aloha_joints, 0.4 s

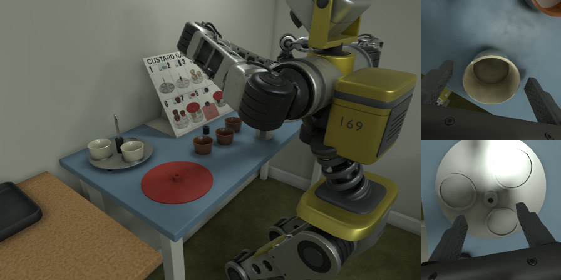R joints 85 77 -82 114 -89 94 -83, 377 -353 87, 0 0 -100, 87 49 0, 65. L joints 106 -10 -108 99 -77 67 -42, 283 -113 37, 0 -1 -100, 56 -83 0, 95. Torso joints 349. Base. Camera -249 646 463, 65 -60 -46, -68 -73 0
[1.842, -0.176, -1.893, 1.735, -1.350, 1.167, -0.727, 0.87, 1.485, 1.348, -1.427, 1.987, -1.560, 1.636, -1.444, 0.59, 0.349, 0.000, 0.000, 0.000]

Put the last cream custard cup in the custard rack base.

[1.837, -0.179, -1.899, 1.735, -1.355, 1.162, -0.724, 0.87, 1.485, 1.348, -1.428, 1.987, -1.560, 1.635, -1.444, 0.59, 0.349, 0.000, 0.000, 0.000]
